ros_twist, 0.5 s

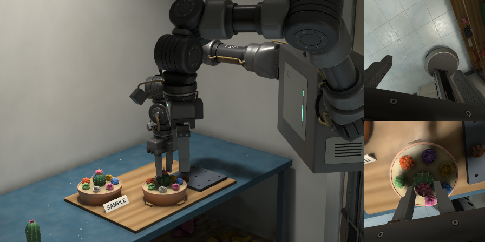R 472 -330 113, 0 0 -100, -78 -63 0, 34. L 487 400 451, 0 0 -100, 0 -100 0, 110. Camera 601 1545 897, -10 -95 -31, -99 11 -2

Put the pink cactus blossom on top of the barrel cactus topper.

right_twist: {linear: {x: -0.005, y: 0.019, z: 0.056}, angular: {x: 0.00, y: 0.00, z: 0.00}}
right_gripper: {position: 0.034}
left_twist: {linear: {x: 0.000, y: 0.000, z: 0.000}, angular: {x: 0.00, y: 0.00, z: 0.00}}
left_gripper: {position: 0.110}
